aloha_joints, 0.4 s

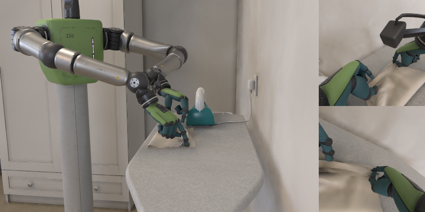R joints 81 6 -102 40 88 -40 19, 744 -11 892, -7 6 -100, 93 36 -5, 0, tips 33 78 94, 29 110 122, 6 40 64, -10 37 59, -22 38 54. L joints 74 33 -94 95 20 -67 112, 666 103 938, 35 -22 -91, -88 -42 -23, 12, tips 15 -28 124, 15 -66 126, 7 -44 74, -10 -40 66, -21 -39 60. Camera 1581 -724 1219, -76 62 -18, 63 78 -1
[1.294, 0.568, -1.643, 1.652, 0.346, -1.168, 1.959, 0.12, 0.015, -0.028, 0.124, 0.015, -0.066, 0.126, 0.007, -0.044, 0.074, -0.010, -0.040, 0.066, -0.021, -0.039, 0.060, 1.405, 0.100, -1.786, 0.704, 1.528, -0.700, 0.337, 0.00, 0.033, 0.078, 0.094, 0.029, 0.110, 0.122, 0.006, 0.040, 0.064, -0.010, 0.037, 0.059, -0.022, 0.038, 0.054]

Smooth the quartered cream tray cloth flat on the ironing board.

[1.294, 0.568, -1.643, 1.651, 0.347, -1.167, 1.959, 0.12, 0.015, -0.028, 0.124, 0.015, -0.066, 0.126, 0.007, -0.044, 0.074, -0.010, -0.040, 0.066, -0.021, -0.039, 0.060, 1.398, 0.085, -1.779, 0.675, 1.535, -0.705, 0.319, 0.00, 0.033, 0.078, 0.094, 0.028, 0.110, 0.122, 0.005, 0.040, 0.064, -0.010, 0.037, 0.059, -0.022, 0.037, 0.054]
